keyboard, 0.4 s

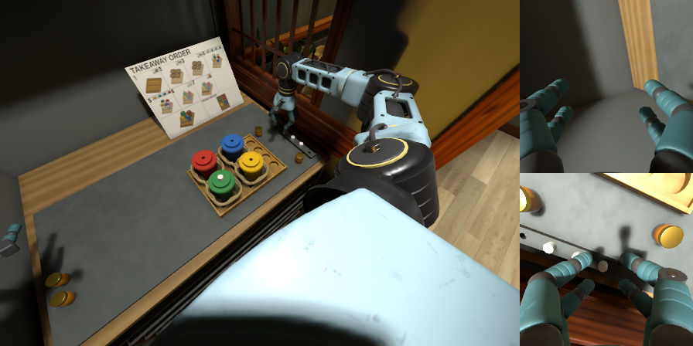R 95 522 590, 0 100 -2, -88 1 47, 30, tips 19 -23 132, 19 23 131, -19 23 131, -19 -23 131. L -543 347 123, -45 30 84, -2 94 -35, 83, tips 19 50 131, 19 -49 131, -19 -50 131, -19 50 131. Base. Head -45 57. Camera 1476, 0 84 54, 100 0 0

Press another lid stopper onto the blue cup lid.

R> d13 f6 w19 q4
